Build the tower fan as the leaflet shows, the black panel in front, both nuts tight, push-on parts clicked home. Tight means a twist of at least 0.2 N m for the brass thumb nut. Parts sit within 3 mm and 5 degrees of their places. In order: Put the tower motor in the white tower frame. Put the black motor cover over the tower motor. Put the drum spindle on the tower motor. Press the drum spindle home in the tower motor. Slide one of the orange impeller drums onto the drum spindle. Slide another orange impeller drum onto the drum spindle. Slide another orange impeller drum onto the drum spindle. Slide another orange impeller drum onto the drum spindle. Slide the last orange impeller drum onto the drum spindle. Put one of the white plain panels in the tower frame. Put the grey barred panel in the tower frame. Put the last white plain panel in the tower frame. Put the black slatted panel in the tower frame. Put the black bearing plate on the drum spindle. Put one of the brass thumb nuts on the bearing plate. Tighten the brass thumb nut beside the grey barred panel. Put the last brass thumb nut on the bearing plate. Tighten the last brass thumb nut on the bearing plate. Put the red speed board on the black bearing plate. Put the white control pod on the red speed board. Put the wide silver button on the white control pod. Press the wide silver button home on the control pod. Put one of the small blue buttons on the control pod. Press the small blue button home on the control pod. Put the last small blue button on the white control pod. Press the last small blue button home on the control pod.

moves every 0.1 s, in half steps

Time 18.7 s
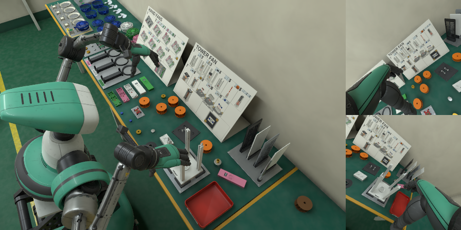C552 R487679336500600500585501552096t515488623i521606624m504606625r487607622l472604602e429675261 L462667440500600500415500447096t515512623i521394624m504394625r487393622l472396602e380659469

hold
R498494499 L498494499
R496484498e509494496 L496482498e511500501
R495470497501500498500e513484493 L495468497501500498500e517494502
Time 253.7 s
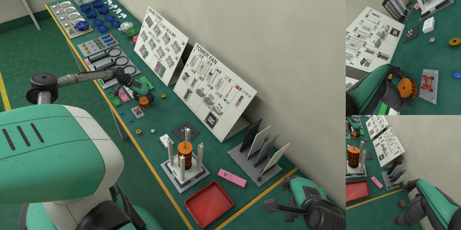C552 R568664299500600500529500596066t515506624i524587625m507587625r490540566l479539560e522647210 L450739459502599511402500521049t515486624i524423625m506422625r490460564l479461557e368660411

Lt501485498i499508499m500509498r500500497l501499497
Lr500500497
Lr500500497l500500498
Lr500499497l500500498
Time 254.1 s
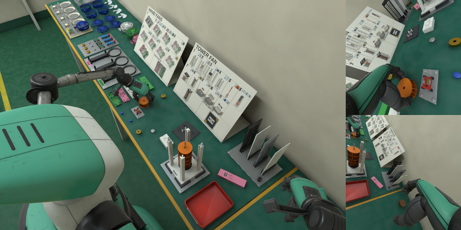C552 R568664299500600500529500596066t515506624i524587625m507587625r490540566l479539560e522647210 L450739459502599511402500521049t515486624i524423625m506422625r490460560l479460554e368660411

hold
hold
Lr500500499l500499499
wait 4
Lt500485498
hold
hold
hold
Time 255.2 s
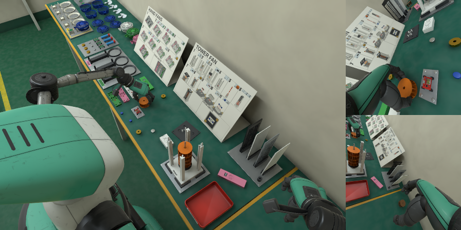C552 R568664299500600500529500596066t515506624i524587625m507587625r490540566l479539560e522647210 L450739459502599511402500521049t515486624i524423625m506422625r490459558l478459552e368660411

L500482500
L500460500
L498442499
L501432496
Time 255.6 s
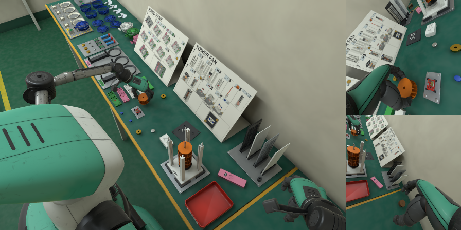C552 R568664299500600500529500596066t515506624i524587625m507587625r490540566l479539560e522647210 L449730459502599512402500520049t515486624i524423625m506422625r490459558l478459552e366658411

L509422484500496500500
L517420465499492502500
L528422445499490502500
L536430433500486500500
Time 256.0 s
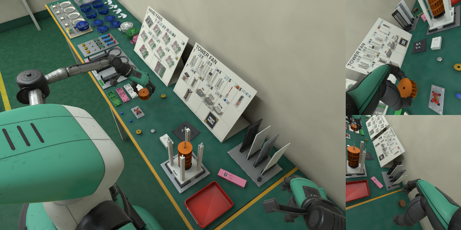C552 R568664299500600500529500596066t515506624i524587625m507587625r490540566l479539560e522647210 L454714450501599512401499514048t515486624i524423625m506422625r490459558l478459552e361654408

L540434429500484500500
L539434426498484499500
L538432427498486499500
L538434427499486502500
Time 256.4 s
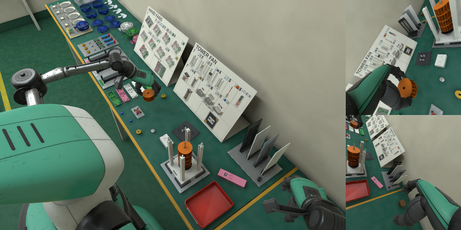C552 R568664299500600500529500596066t515506624i524587625m507587625r490540566l479539560e522647210 L463699435500599512400500503048t515486624i524423625m506422625r490459558l478459552e359652407

L539434426499484502500
L539434426498484499500
L539434426498484499500
L538434427500486500500e543488521
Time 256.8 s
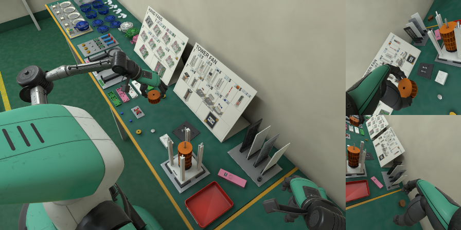C552 R568664299500600500529500596066t515506624i524587625m507587625r490540566l479539560e522647210 L471685419499599512400500491048t515486624i524423625m506422625r490459558l478459552e364651410

L538434427500486500500e550482522
L539434426500484500500
L539434426497484500500
L539434426497486500500
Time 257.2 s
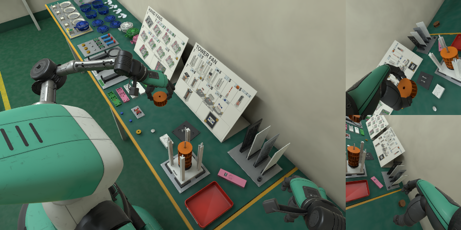C552 R568664299500600500529500596066t515506624i524587625m507587625r490540566l479539560e522647210 L480671403498599511402500480048t515486624i524423625m506422625r490459558l478459552e377647415

L541438424500486500500
L540444422500484500500
L543462416500482500500e598464502
L547484411500482500500e601460492
